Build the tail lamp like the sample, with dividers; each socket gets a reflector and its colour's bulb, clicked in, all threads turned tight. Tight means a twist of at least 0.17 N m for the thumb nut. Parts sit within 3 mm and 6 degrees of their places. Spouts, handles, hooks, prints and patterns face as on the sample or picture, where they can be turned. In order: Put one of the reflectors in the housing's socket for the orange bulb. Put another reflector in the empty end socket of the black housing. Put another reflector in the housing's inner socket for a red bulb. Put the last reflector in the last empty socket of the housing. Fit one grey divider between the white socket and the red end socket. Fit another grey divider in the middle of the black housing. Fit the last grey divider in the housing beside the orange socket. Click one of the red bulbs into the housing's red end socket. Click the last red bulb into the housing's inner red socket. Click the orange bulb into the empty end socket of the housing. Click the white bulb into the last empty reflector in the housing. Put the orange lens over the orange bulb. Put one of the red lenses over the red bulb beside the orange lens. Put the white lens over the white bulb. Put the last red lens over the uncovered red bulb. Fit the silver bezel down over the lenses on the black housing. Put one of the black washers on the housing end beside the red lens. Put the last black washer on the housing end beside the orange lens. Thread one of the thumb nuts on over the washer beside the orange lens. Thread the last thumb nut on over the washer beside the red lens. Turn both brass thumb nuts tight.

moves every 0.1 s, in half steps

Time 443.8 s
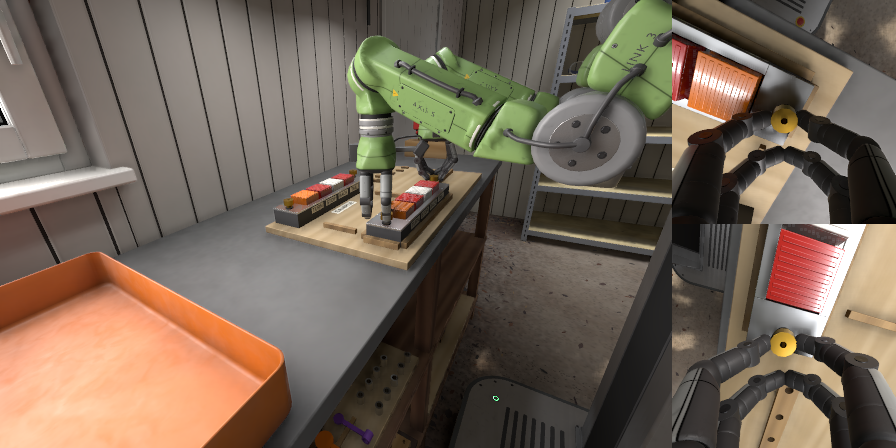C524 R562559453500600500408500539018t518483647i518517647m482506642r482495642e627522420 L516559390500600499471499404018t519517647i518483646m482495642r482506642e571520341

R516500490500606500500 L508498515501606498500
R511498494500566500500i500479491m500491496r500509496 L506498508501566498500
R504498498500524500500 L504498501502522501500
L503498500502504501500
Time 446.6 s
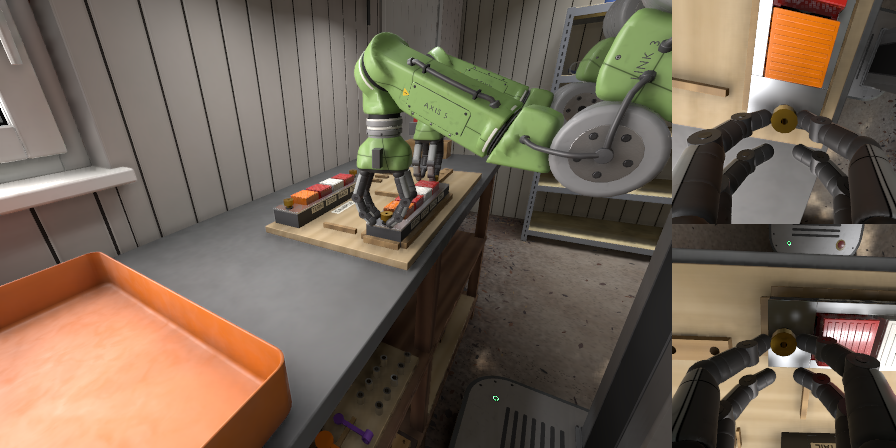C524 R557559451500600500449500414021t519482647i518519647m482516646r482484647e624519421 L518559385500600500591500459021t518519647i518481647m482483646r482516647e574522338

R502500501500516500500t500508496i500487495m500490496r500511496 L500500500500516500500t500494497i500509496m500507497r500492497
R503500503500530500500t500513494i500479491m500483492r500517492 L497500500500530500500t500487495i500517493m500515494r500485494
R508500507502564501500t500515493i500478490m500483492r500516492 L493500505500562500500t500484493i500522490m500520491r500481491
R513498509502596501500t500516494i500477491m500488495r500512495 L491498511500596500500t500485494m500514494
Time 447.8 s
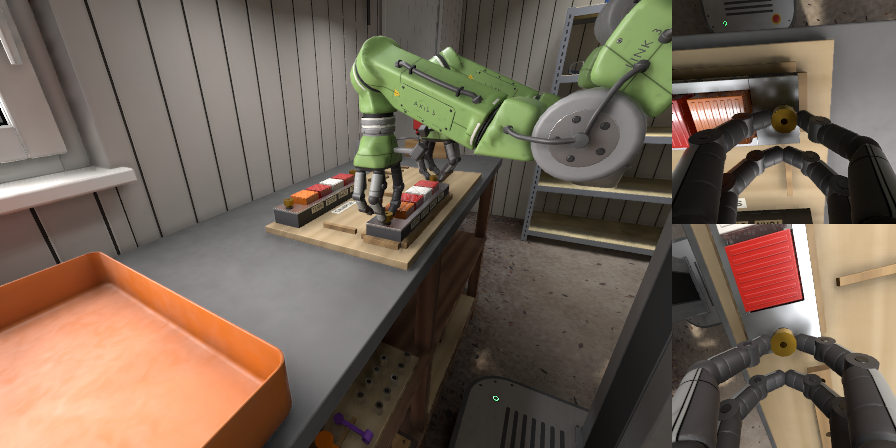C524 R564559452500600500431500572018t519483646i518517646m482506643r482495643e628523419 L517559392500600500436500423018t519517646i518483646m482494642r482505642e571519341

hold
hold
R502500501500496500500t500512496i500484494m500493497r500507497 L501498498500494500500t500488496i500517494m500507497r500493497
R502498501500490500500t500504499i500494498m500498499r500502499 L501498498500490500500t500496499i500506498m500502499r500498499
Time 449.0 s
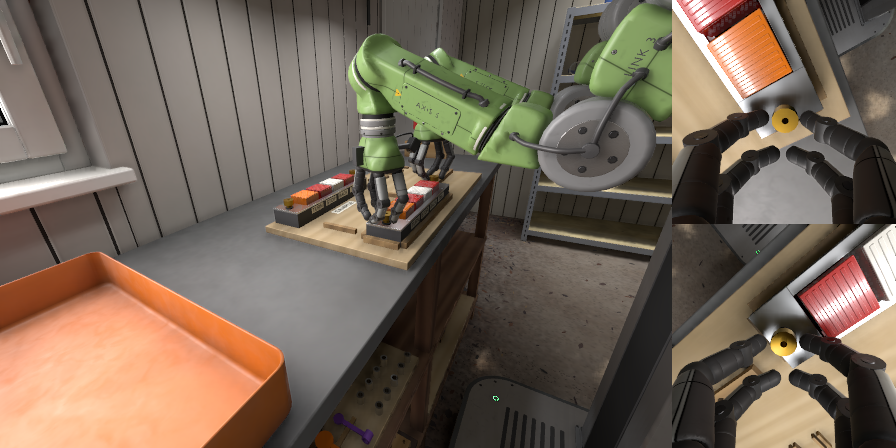C524 R559559453501600500410501456029t519477647i518522647m482513644r482487644e625521421 L516559386500600500554500416028t519522646i518478647m482488643r482511643e572521340

R488498487499386502500m500508503r500491503 L515500486500386500500t500499501m500492503r500509503
R490498487502394501500m500506502r500494502 L515500489500394500500m500492503r500508503
R494498492502434501500m500504501r500496501 L511500494500434500500r500506502
R500500497500476500500 L504500498500476500500t500501500
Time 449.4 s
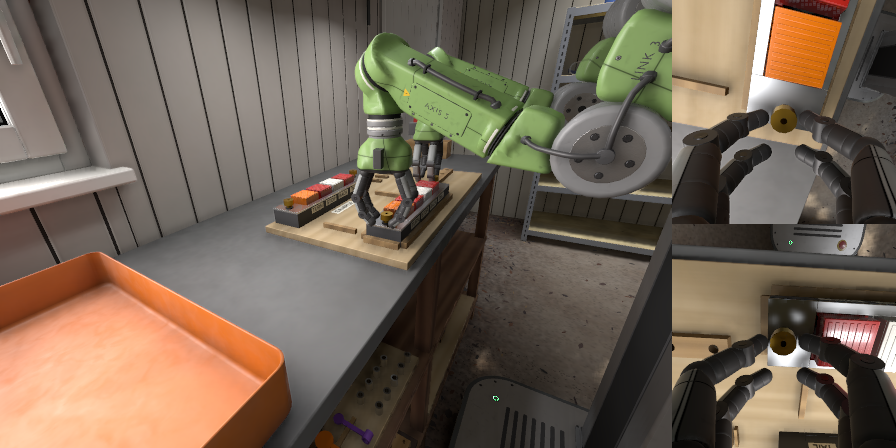C524 R557559451500600500453500412027t519478647i518522647m482520646r482480647e624519421 L519559384500600500593500462027t519521647i518478647m482480646r482520646e574522338

Lm500498501
Rm500501500r500499500
Rt500503500i500497500m500497500r500503500 L501498498t500496499i500503499m500502500r500498500
R503498500500504500500t500506500i500495500m500495500r500505500 L501498498500504500500t500494500i500506500m500505500r500496500
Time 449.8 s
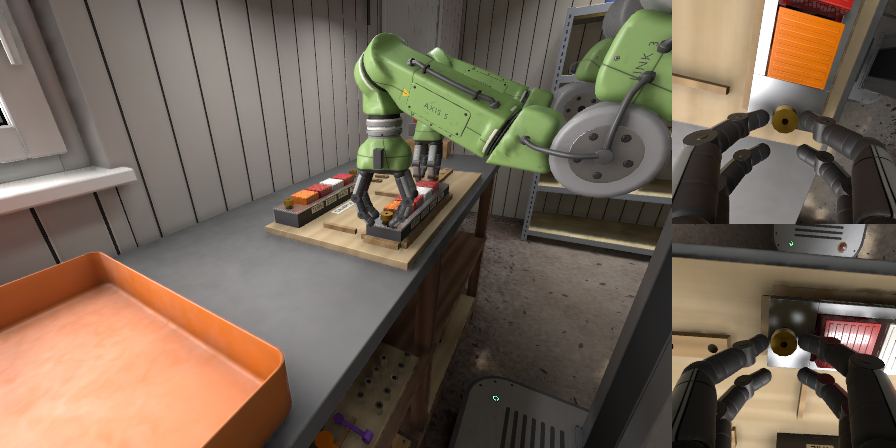C524 R557559451500600500453500412025t519480647i518520647m482520647r482480647e624519421 L518559385500600500593500462025t519520646i518479647m482480647r482520646e574522338

R503498500500506500500i500495500 L501498498500506500500
R503498500500508500500t500505500i500498500m500495500r500505500 L501498498500506500500t500501500i500505500m500505500r500496500
R503500500500510500500t500505498i500491497m500494498r500507498 L500500500500508500500t500497498i500504498m500504498r500497499
R502500501500516500500t500511495i500483493m500487494r500514494 L499500502500516500500t500491496i500513495m500511496r500490496
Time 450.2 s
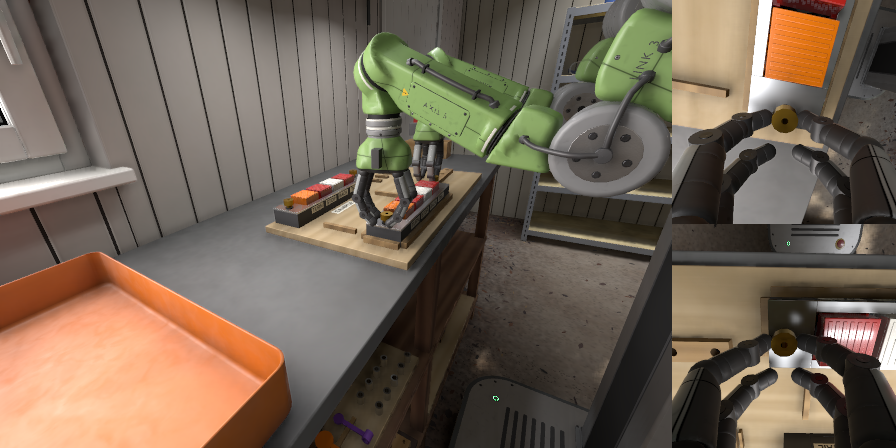C524 R557559451500600500447500415020t519483647i518518647m482513646r482487646e624519421 L518559385500600500590500457020t519519646i518482647m482486646r482516646e574522338

R503498503500528500500t500514493i500478490m500483491r500517491 L499500502500530500500t500485494i500520491m500517492r500483492
R509498505502562501500m500487493r500513493 L495500503500564500500t500484494i500521491m500517492r500483492
R513498509502596501500t500514494m500491496r500508496 L491498508500596500500i500521491m500511495r500489495
R516498509500612500500m500492497 L491498513500612500500
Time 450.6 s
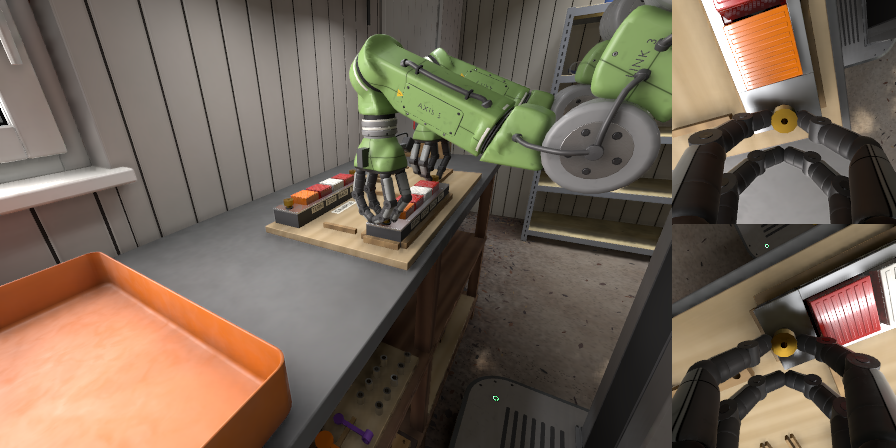C524 R558559453500600500416500445018t519483646i518517646m482506642r482495642e625520421 L517559386500600500563500422018t519517646i518483646m482495642r482506642e573522339

R519498506500616500500 L494498516502616501500
R518498500500614500500 L497498516502614501500t500485494i500521491
R518498497500614500500 L501498517500614500500
R518498494500614500500 L505498515500614500500
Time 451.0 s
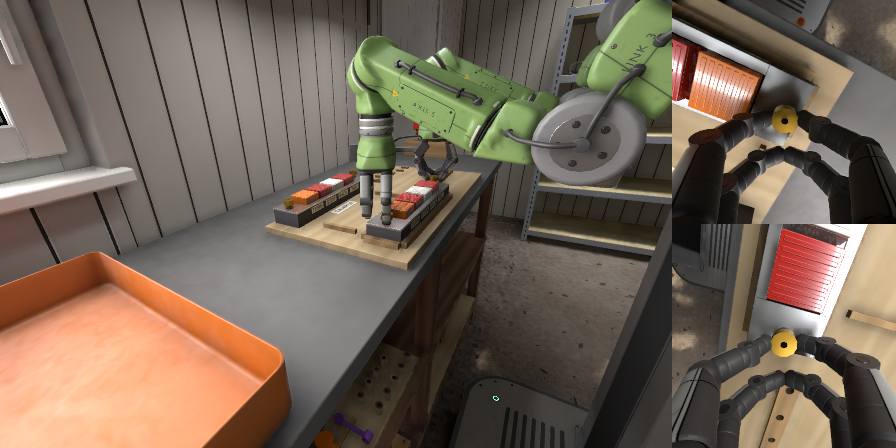C524 R562559453500600500404500529018t519483646i518517646m482506642r482494642e627522420 L516559390500600500481500402018t519517646i518483646m482495642r482506642e571520341

R515500492500606500500 L507498514500606500500
R511498494500568500500 L506498508502566501500e503490500
R504498498 L503498503502524501500e503494497
hold
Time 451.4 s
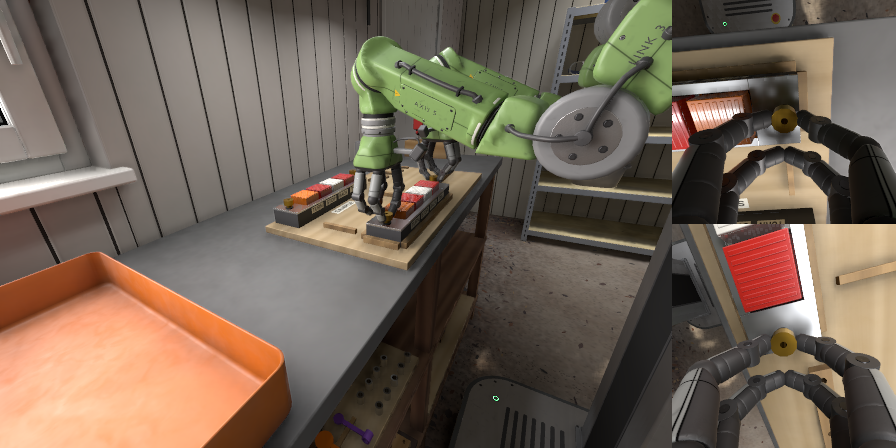C524 R564559452500600500431500572018t519483646i518517646m482506642r482494642e629522419 L517559392500600500435500424018t519517646i518483646m482495642r482506642e571518341

hold
R502498501500496500500t500511495i500485494m500494497r500506497 L501498498500494500500t499489496i500516494m500507497r500493497
R502498501500490500500t500504498i500495498m500498499r500502499 L500498497500490500500t500496499i500506498m500502499r500498499
R499498502500480500500t500499500i500501500m500501500r500499500 L498498496500482500500t500501500i500499500m500499500r500501500
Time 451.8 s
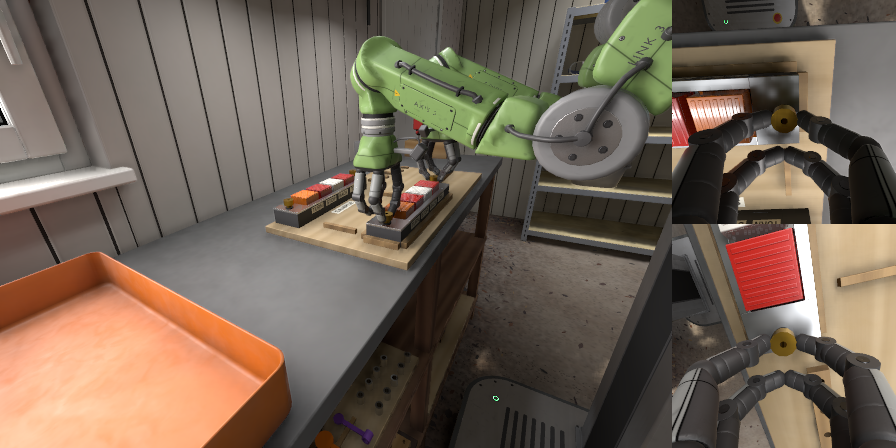C524 R564559452501600500427500569019t519482646i518518646m482507642r482494642e629522419 L516559391500600500439500420019t519517646i518482647m482494642r482507642e571518341

R497500503500466500500t500499500i500501500m500501500r500499500 L498500496500466500500i500499500m500499500r500501500
R493500505500434500500t500499500i500502500m500502500r500498500 L498500490500434500500t500502500i500499500m500498500r500502500
R488498505499402502500t500498500i500502500m500502500r500498500 L497500485500402500500t500502500i500498500m500498500r500502500
R485498503499388502500t500497500i500503500m500503500r500497500 L500500482500388500500t500502500m500497500r500503500
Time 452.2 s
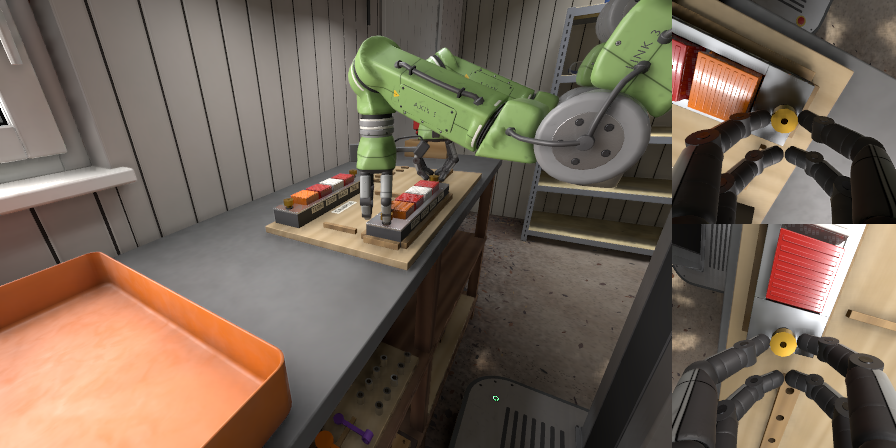C524 R561559453500600500402500519024t519480647i518520646m482509642r482492642e627521420 L515559389500600500492500400024t519520646i518480647m482492642r482509642e571519341

R484498500502386501500 L503498481500386500500m500497500r500503500
R485498495502386501500t500499500i500501500m500507502r500493502 L507498482500386500500m500491503r500507503
R487498491500386500500m500509503r500491503 L510498482500386500500m500490503r500508503
R486498488500386500500m500509503r500491503 L513500485500386500500i500499500m500491503r500508503
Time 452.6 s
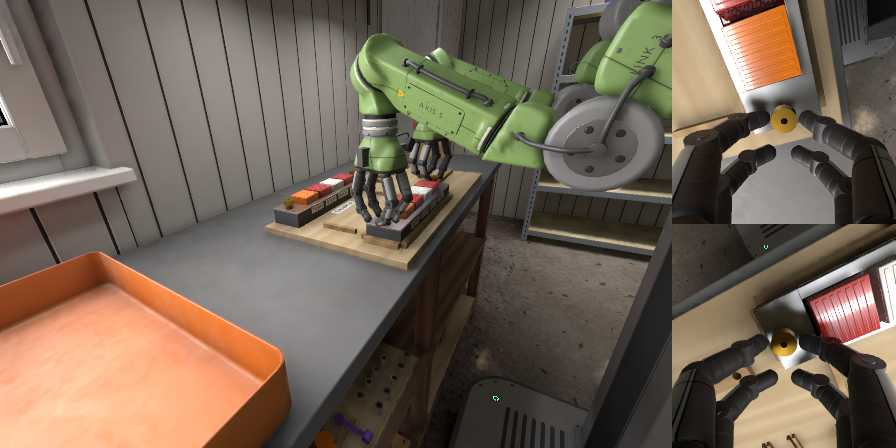C524 R558559452500600500422500438028t519478647i518522646m482516644r482484644e625520421 L517559385500600500570500429026t519521647i518479647m482484645r482516645e573521339

R489500488500392500500m500506502r500493502 L515500489500392500500m500494502r500506502
R495500490500432500500m500504501 L510500495500432500500m500496501
Rr500497501 L504498498
Rm500502501
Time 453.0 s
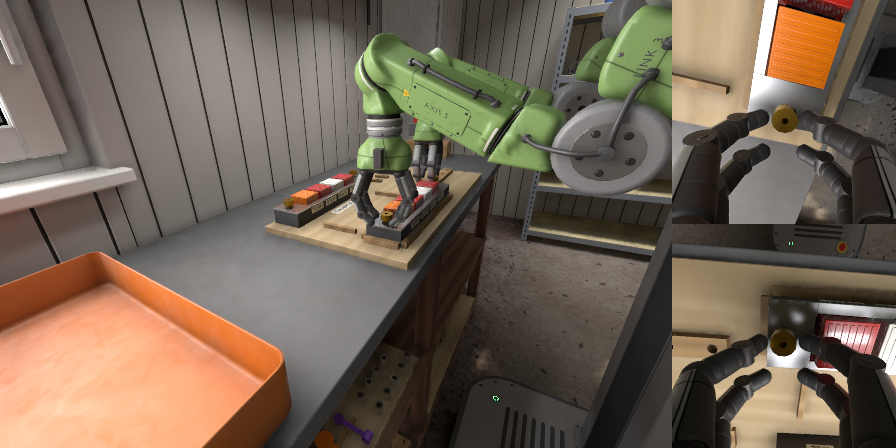C524 R557559451500600500453500412028t519478647i518522646m482521646r482479646e624519421 L518559385500600500593500463027t519521647i518478647m482479646r482521646e574522338

R503498500500500500500 Lr500501500
hold
L501500498500500500500
hold
Rt499503500i500498500m500497500r500502500 Lt500497500i500503500m500502500r500498500
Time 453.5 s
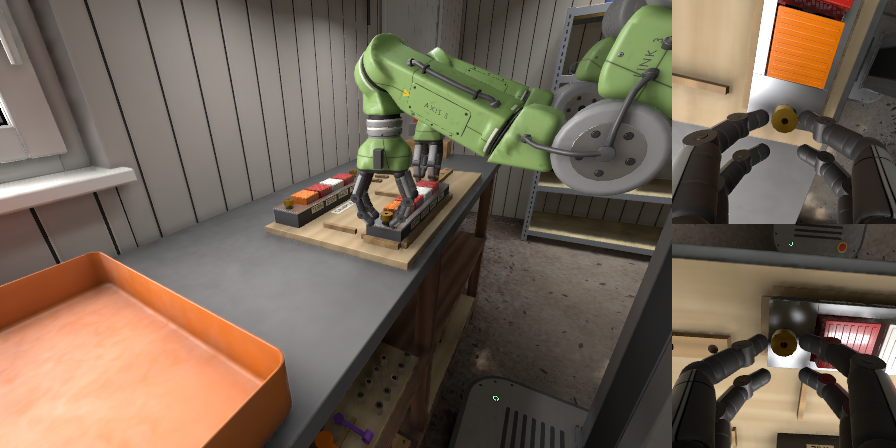C524 R557559451500600500453500412028t519478647i518522646m482522647r482478646e624519421 L518559385500600500593500463027t519521647i518478647m482479646r482521646e574522338

R501500498500504500500t499505500i500496500m500495500r500504500 L501498498500502500500t500495500i500505500m500504500r500496500
R502500501500506500500i500496500m500495500 L501498498500506500500i500505500
R502498501500506500500t500505500i500496500m500495500r500504500 L500500500500508500500t499500500i500505500m500504500r500496500
R503498500500508500500t500499500i500501500m500496500r500504500 L500500500500508500500t499499499i500502499m500502500r500499500
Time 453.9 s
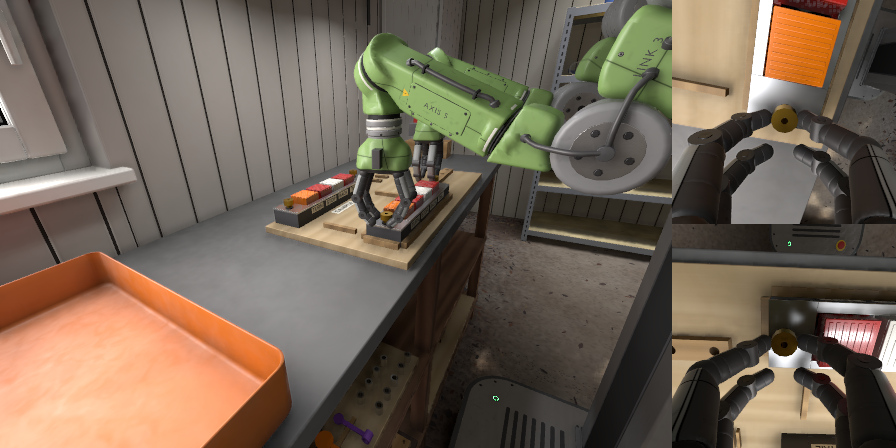C524 R557559451500600500449500414021t518482647i518520647m482516647r482483646e624519421 L518559385500600500591500458022t519519647i518482647m482483646r482517646e574522338

R503500500502516501500t500505498i500492497m500493497r500507498 L500500500500516500500t500493498i500509497m500507498r500493498
R503500503502528501500t500511496i500484494m500486494r500513495 L499500502500528500500t500486495i500517493m500514494r500486494
R506498505500554500500t500516493i500478491m500482491r500518491 L496498505500554500500t500483493i500522490m500519491r500481491
R512498508500582500500 L492498506500580500500m500514494r500486494
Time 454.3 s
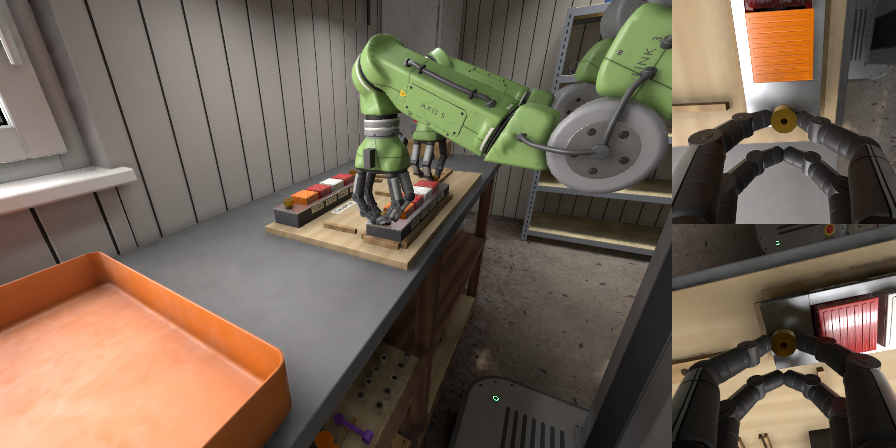C524 R557559452500600500430500428018t518483646i518517646m482506642r482493643e624520421 L517559385500600500579500438018t518517646i518483646m482494642r482506642e573521339

R513498506500592500500t500516494i500479492m500490496r500510496 L491498511500592500500i500523490
R515498505500594500500 L494498513500594500500
R516498503500596500500 L497498513502596501500t500484494
R516498500500594500500 L500498513502596501500
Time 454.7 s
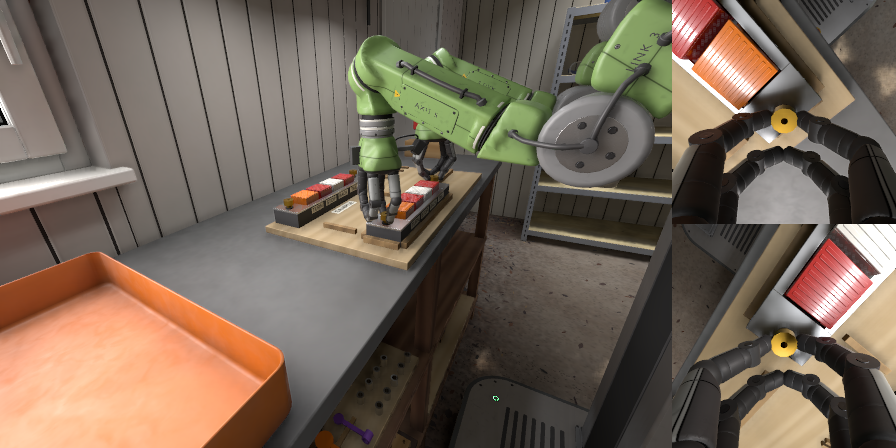C524 R561559453500600500400500500018t518484647i518518646m482505642r482493643e626521421 L516560388500600500511500401018t518517646i518483646m482494642r482506642e572520340

R515500497500594500500 L502498513500594500500
R514500496500588500500t501515494i500480492m500492496r500508496 L504498511500586500500
R508498497500556500500t501514495i500481493m500493497 L503498508500554500500
R504498498i500482493m500494497r500507497 L503498503500520500500
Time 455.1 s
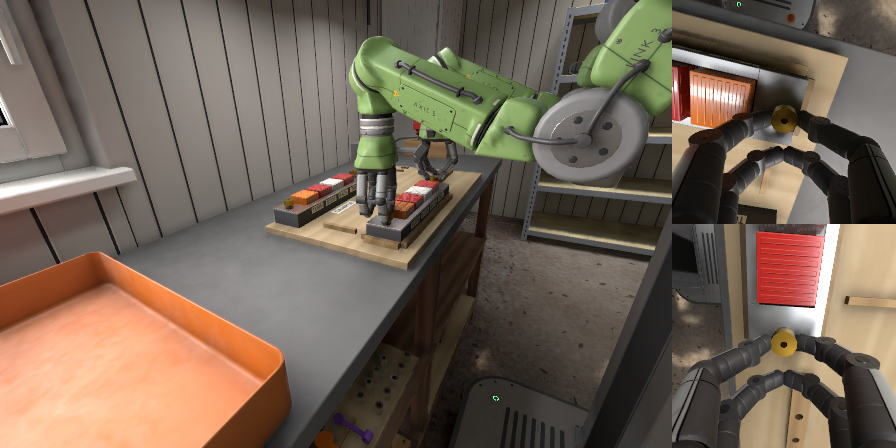C524 R563559453500600500413500549018t519483647i518517646m482505643r482493643e628522420 L516559390500600500461500408018t519517647i518483646m482494642r482506642e571519341

Rt500513494r500506497
Rt500513495i500483494m500495498
R501500498502506501500t500511495i500485494m500496498r500504498 L503498500500504500500
R505500497502534501500t500512495 L505498504500532500500
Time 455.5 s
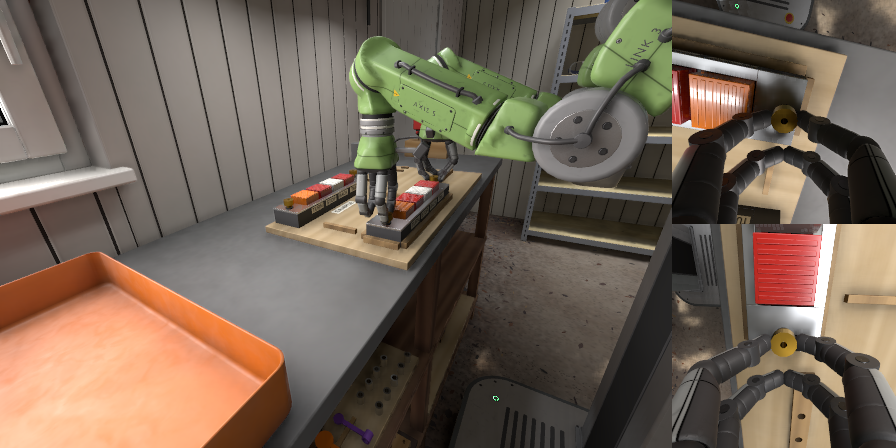C524 R563559453500600500413500550018t519483647i518517646m482505643r482493643e628522420 L516559391500600500459500409018t519517647i518483646m482494642r482506642e571519341

R508498494500556500500r500505498 L506500505500556500500
R507498495500542500500t500514494i500482493m500493497r500507497 L505498504500544500500
R504500498500516500500t500515494i500481492m500492496r500509496
hold
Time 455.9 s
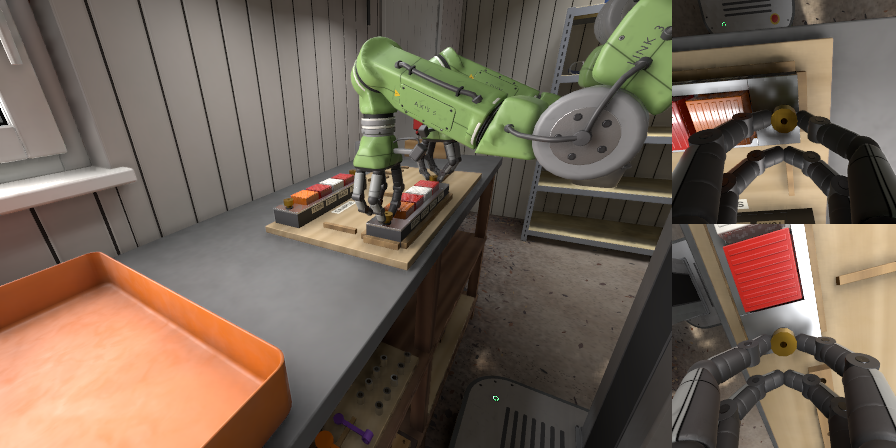C524 R564559452500600500431500572018t519483647i518517646m482505643r482493643e629522419 L517560392500600500436500423018t519517647i518483646m482494642r482506642e571518341

Rm500492496
Rt500511496i500485495m500494497r500506497 Lt500488495i499517493m500507497r500493497
R500498500500496500500t500504499i500495499m500498499r500502499 L501498498500496500500t500496499i500506498m500502499r500498499
R500498500500492500500t500499500i500501500m500501500r500499500 L501498498500490500500t500501500i500499500m500499500r500501500
R499500502500482500500t500499500i500501500m500501500r500499500 L500500497501482498500t500501500i500499500m500499500r500501500
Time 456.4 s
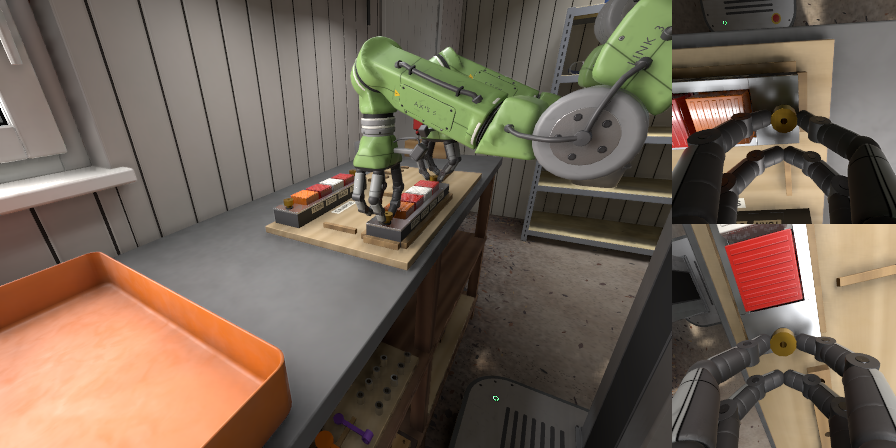C524 R564559452500600500428500570020t519482647i518518647m482506643r482493643e629522419 L516559391500600500438499421020t519518647i518482647m482493642r482507642e571518341

R497500503500466500500t500498500i500502500m500502500r500498500 L500500494500466500500t500502500i500499500m500498500r500502500
R493498505500434500500i500502500m500502500r500498500 L498500490500434500500t500502500i500498500m500498500r500502500
R488498505500402500500t500496499i500504499m500504500r500496500 L497500485500404500500t500503500i500497500m500497500r500503500
R485500503500388500500 L499498480500390500500m500497500r500503500
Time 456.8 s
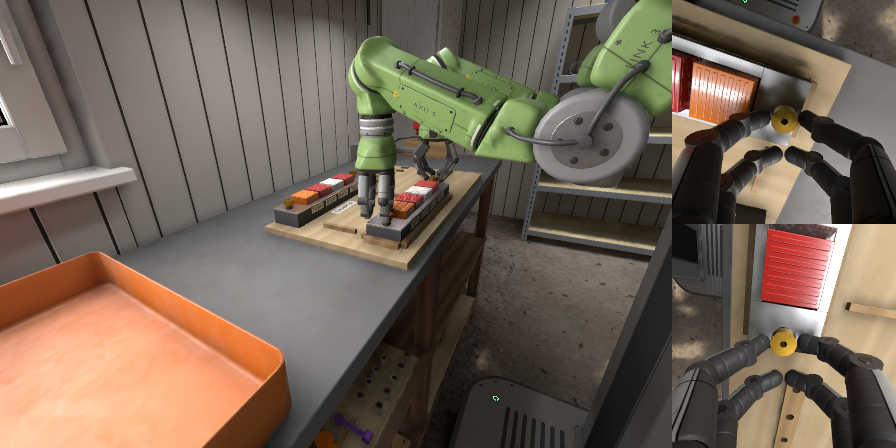C524 R562559453500600500404500529025t519479647i518521646m482508643r482490643e627521420 L516560389500600500481500402025t518521647i518479647m482491642r482509642e571519341

R484498500500386500500t500499500i500501500m500509502r500493502 L503498481500386500500i500499500m500492502r500508502
R485498495499386502500m500509503r500492503 L507498482500384500500m500491503r500509503
R487498491499386502500m500509503r500492503 L510498485500386500500m500491503r500509503
R488498490502386501500m500506502 L512500486499386502500
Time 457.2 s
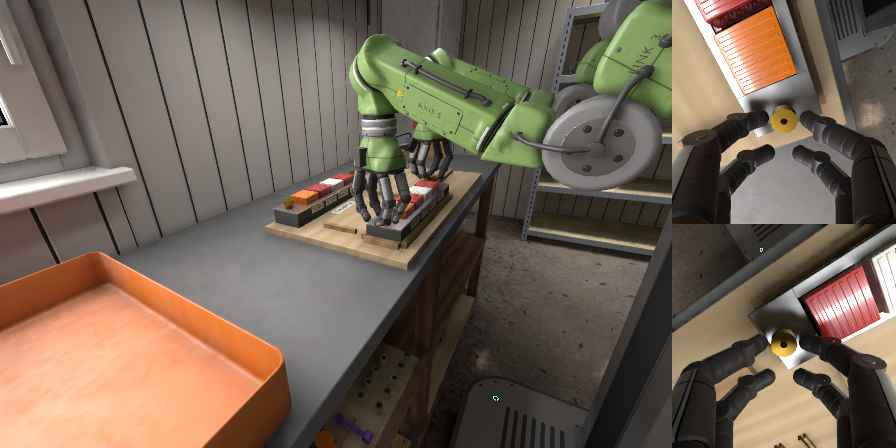C524 R559559453500600500411500455028t519478647i518522646m482516645r482483645e625520421 L516559386500600500554500416028t518522647i518478647m482484645r482516645e573521339

R489498488502394501500r500497501 L513500488499394502500m500496502r500504502
R495500490500434500500r500498500 L511500494500434500500r500502501
R500498494500478500500m500501500 L505498497500476500500
Rm500501500 L501498498500496500500
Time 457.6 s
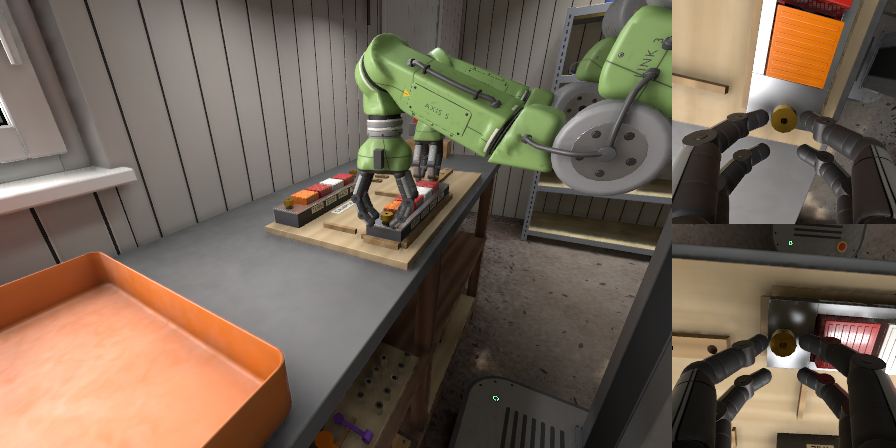C524 R557559451500600500453500412027t519478647i518522646m482521646r482479646e624519421 L518559384500600500593500463028t518522647i518478647m482478647r482521646e574522338

hold
Rt500504499i500498500m500498500r500502500 Lt500496500i500503500m500504500r500497500
R502500501500504500500t500506499i500495500m500496500r500504500 L502500501500504500500t500494500i500505500m500506500r500495500
R502500501500506500500t500506500 L502500501500506500500t500494500i500505500
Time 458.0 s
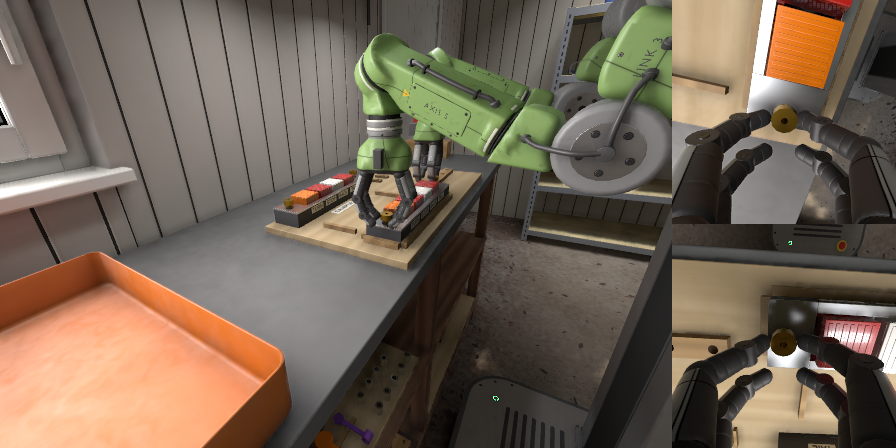C524 R557559451500600500451500413022t519481646i518520647m482519646r482481646e624519421 L518560385500600500592500461022t518519647i518481647m482482647r482518647e574522338

R503498500500506500500t500499500i500495500m500496500r500504500 L500498500500508500500t500499500i500505500m500505500r500495500
R503498500500508500500t500501500i500498500m500499500r500501500 L498498499500508500500t500494497i500508497m500507497r500494498
R502500501500516500500t500507497i500490496m500492497r500508497 L498500499500516500500t500488495i500516494m500514494r500487495
R503500503500528500500t500513495i500483493m500485494r500514494 L499500502500528500500t500483493i500521491m500519491r500482492
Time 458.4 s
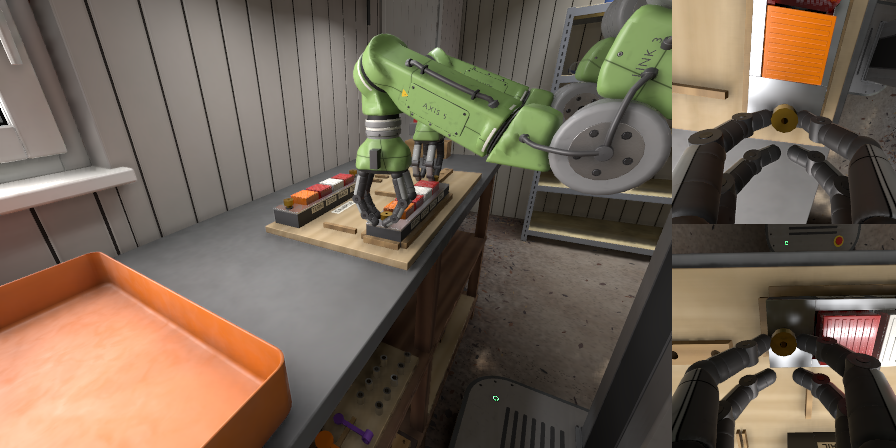C524 R557559451500600500443500418020t519482647i518518647m482514645r482486645e624519421 L518560385500600500588500452019t519518647i518482647m482493643r482509644e574522338

R508498507500556500500t500511496i500484494m500487495 L496498505500554500500i500521491m500514493r500486493
R512498508500580500500t500511496r500508497 L492498506500580500500t500485495i500519493m500508497r500492497
R515498507500592500500t500512496i500483494m500496499r500505499 L491498511500594500500i500520492r500492497
R515498505500594500500t500513495i500481493m500494498r500506498 L494498513502596501500t500484494i500522491m500509496r500491496
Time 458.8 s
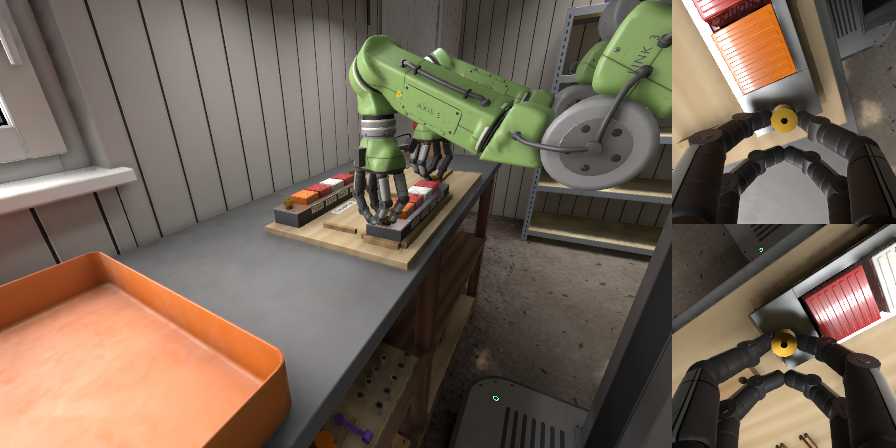C524 R559559453500600500410500456019t519483646i518518646m482506642r482493642e625520421 L516560386500600499553499415018t519517647i518483647m482495643r482507643e572521339

R516498503500594500500t500514494i500478491m500492496r500508496 L497498513503594500500t500485494i500520492m500508496r500492496
R516498500500594500500t500515494m500491496r500509496 L500498513500594500500t500487494i500517493m500506497r500494497
R515500497500596500500 L501498514500594500500t500488495i500515494m500504498r500496498
R514500496500588500500 L504498514500588500500t500489496i500514495m500503499r500497499
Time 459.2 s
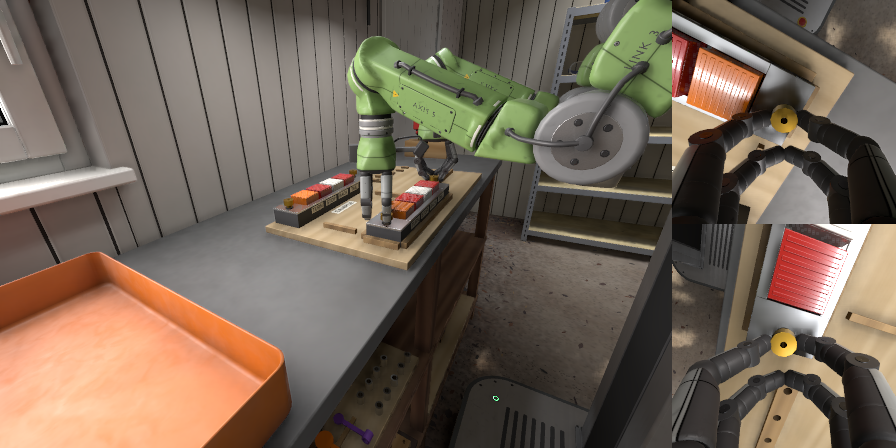C524 R562559453500600500406500534018t519483646i518517646m482506642r482494642e627522420 L515560390500600500477500403019t519517647i518482647m482495643r482507643e571519341

R510498498500556500500 L503498508500556500500
L503498503t499488496i500516494m500504498r500495498
hold
hold
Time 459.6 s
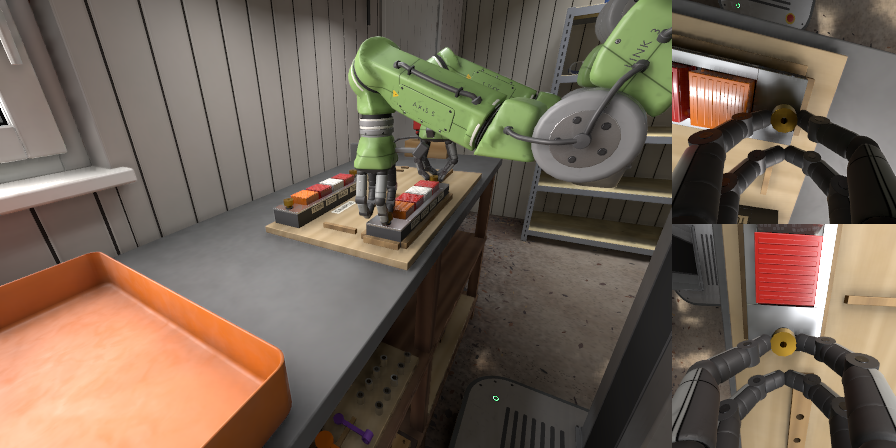C524 R563559453500600500413500549018t519483646i518517646m482506642r482494642e628522420 L516560390500600500461500408019t519517647i518482647m482495643r482507643e571519341

R505498497500532500500 L505498504500534500500t500489496i500514495m500503499r500497499
R508500494500560500500 L506498508500562500500t500490496m500502499r500498499
R507500495502546501500 L506498505500544500500t500492497i500511496m500499500r500501500
R504498498 L504498501500516500500t499495498i501507498m500496502r500504501
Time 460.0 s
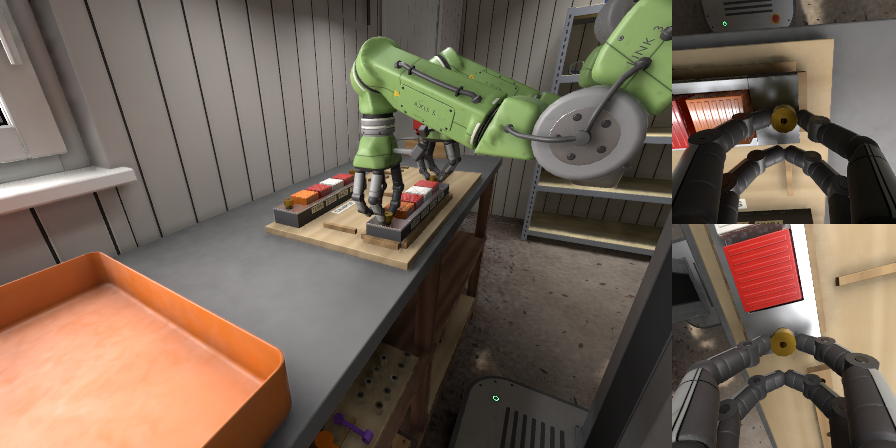C524 R564559452500600500431500572018t519483646i518517646m482506642r482494642e629522419 L517560392500600500436500423019t519517647i518482647m482494643r482508644e571518341

R503498500500502500500 Lm500496502r500504501
Lt499493497i501509497m500499500r500501500
Lt499491497i501512496m500503499r500497499
Rt500512496i500484494m500493497r500506497 L501500498500498500500t500492497i501510496m500504498
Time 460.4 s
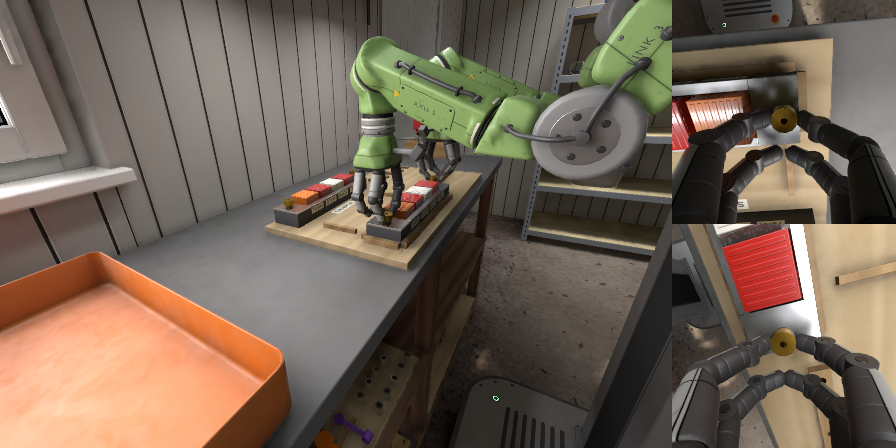C524 R564559452500600500431500572018t519483647i518517646m482506643r482494642e629522419 L517560392500600500436500424019t519517647i518482647m482493644r482509644e571518341

R500500500500496500500t500504499i500494498m500498499r500502499 L501498498500496500500t500498499i500503499m500501500r500499500
R500500500500490500500t500499500i500501500m500501500r500499500 L501498498500492500500t500501500i500499500m500497501r500503501
R500498503500482500500t500499500r500499500 L500500497500482500500t500502500i500499500m500496501r500504501
R497500503500468500500t500499500i500502500m500502500r500498500 L498500496500466500500t500502500i500498500m500495501r500504501
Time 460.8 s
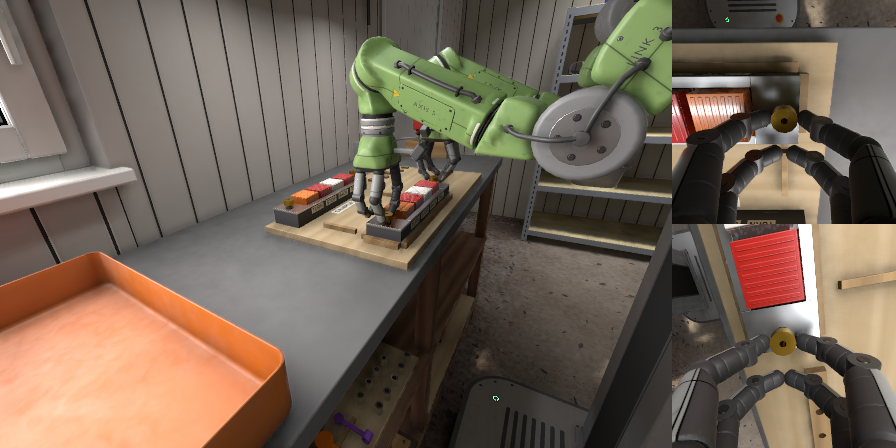C524 R564559452500600500423500564022t519480647i518519647m482507643r482493643e628522419 L516560391500600500444500417023t519519647i518480647m482491644r482511644e571518341

R492500503500434500500t500498500i500502500m500502500r500498500 L496498489500434500500t500502500i500497500m500496501r500504500
R488498505500402500500t500497499i500504500m500504500r500497500 L496498483500402500500t500504500i500496500m500495500r500505500
R486498504500388500500t500497499i500502500m500503500 L499498483500388500500t500503500i500498500m500493501r500505501
R484498500500386500500t500499500m500508502r500492502 L503500481500386500500t500501499m500492501r500506501
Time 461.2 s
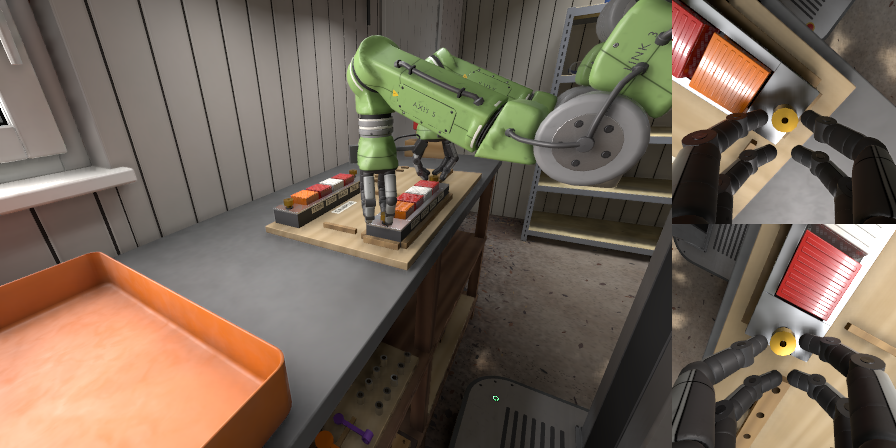C524 R560559453500600500400500497028t519477646i518522647m482511643r482490643e626521421 L515559388500600500513500401030t519523647i518477647m482484645r482516645e571520341

R485500495500386500500m500509503r500491503 L507500482499386502500i500501500r500505502
R487500491500386500500t500501500m500509503r500491503 L510498485499386502500t500499500m500496501r500504501
R486498488499384502500r500494502 L513498485500386500500m500497501r500503501
R489498488499394502500m500503501r500496501 L516500487500394500500
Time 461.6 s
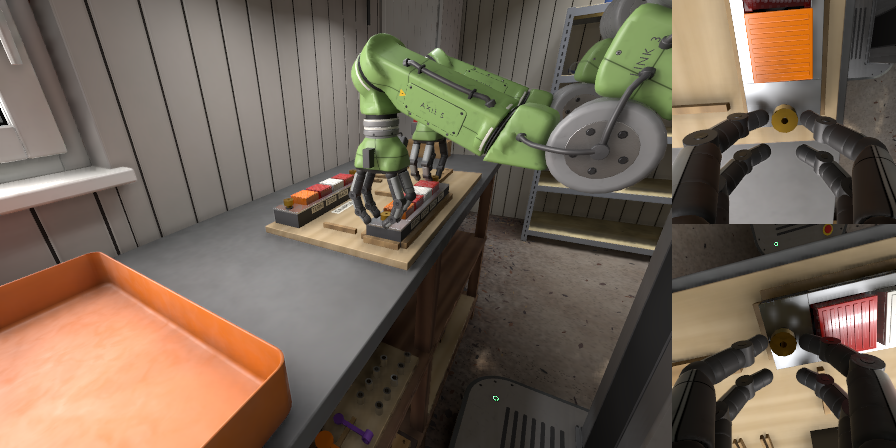C524 R557559452500600500437500423027t519478646i518522647m482520646r482480646e624520421 L518559385500600500584500445028t519522647i518478647m482479646r482521646e573521339

R497498492502434501500m500502501 L511500494500434500500
L504500498500476500500
R501498498500496500500
hold
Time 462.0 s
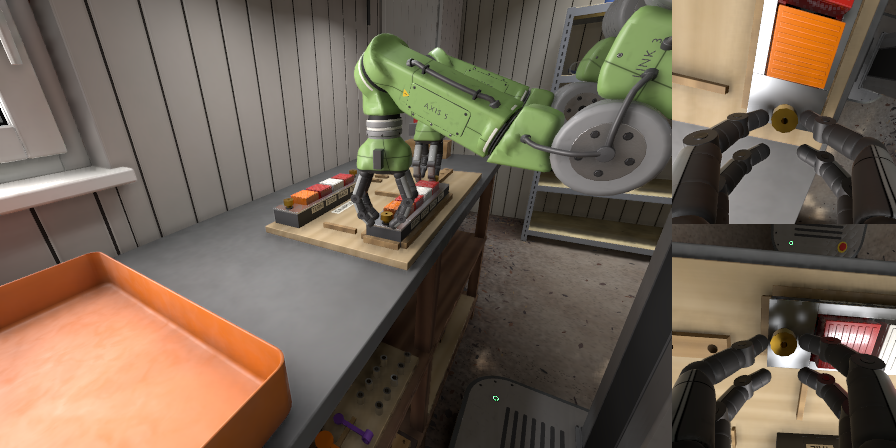C524 R557559451500600500454500411027t519478646i518522647m482521647r482479646e624519421 L518560384500600500593500463028t519522647i518478647m482479647r482521646e574522338

hold
R503500500500504500500t500502500i500497500m500497500r500502500 L501498498500504500500t500496500i500504500m500503500r500498500
R503500500500508500500t500505500i500495500m500495500r500504500 L501498498500506500500t500494500i500506500m500505500r500495500
R503498500500508500500i500495500m500495500 L500498500500506500500t500494500
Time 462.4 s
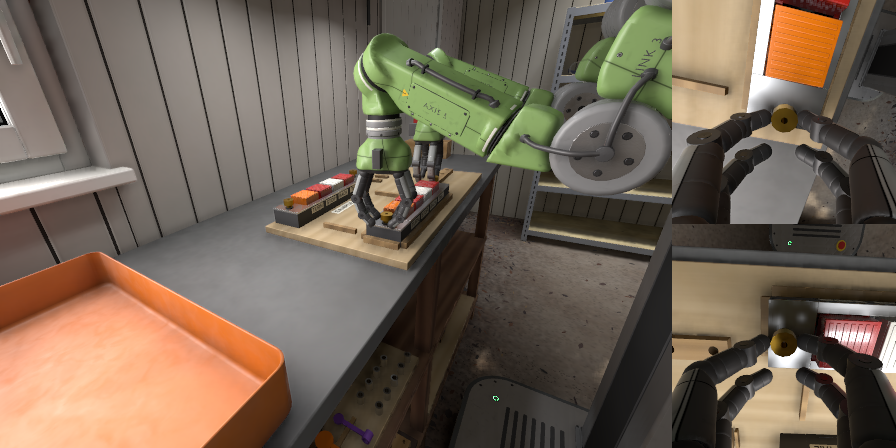C524 R557559451500600500450500413022t519481646i518519647m482518647r482481646e624519421 L518559384500600500592499460021t519519647i518481647m482482647r482519646e574522338

R503498500500508500500t500504500i500495500m500495500r500504500 L500500500502508501500t500499499i500502499m500505500r500495500
R502500501500516500500t500501500i500498499m500499500r500500501 L499500502502516501500t500495498i500506498m500504499r500497499
R503500503500528500500t500506498i500490496m500492497r500507498 L499498502500528500500t500489496i500514495m500511496r500490496
R506498505500554500500t500512495i500482493m500485493r500515494 L495498503500556500500t500484494i500521491m500517492r500483492
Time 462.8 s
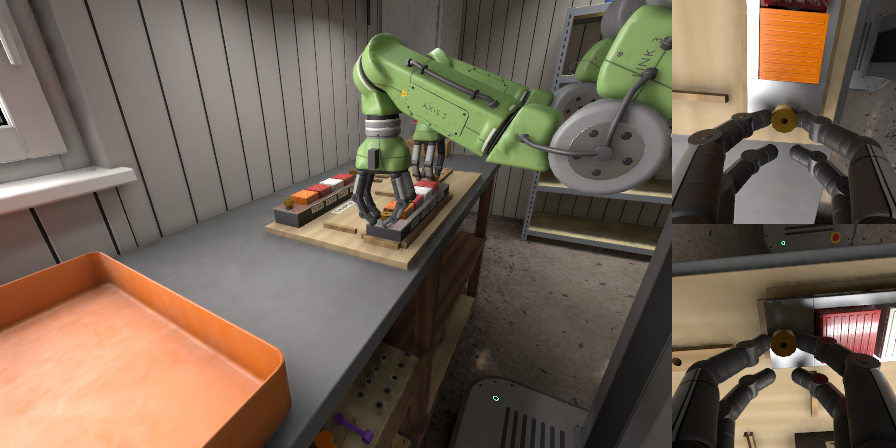C524 R557559452500600500436500423020t519482647i518518647m482513645r482486646e624519421 L518559385500600500583500444019t519518647i518482647m482490644r482511644e574522338

R509498508502580501500t500516493i500477490m500480491r500520491 L491498508500582500500t499483493i500523490m500516492r500483492
R515500507502592501500m500486493r500514493 L491498511500592500500t499483493i500524490m500511495
R516498506500596500500t500516494i500478491m500490496r500510496 L495498512500594500500r500491496
R516498503500596500500 L497498513500594500500
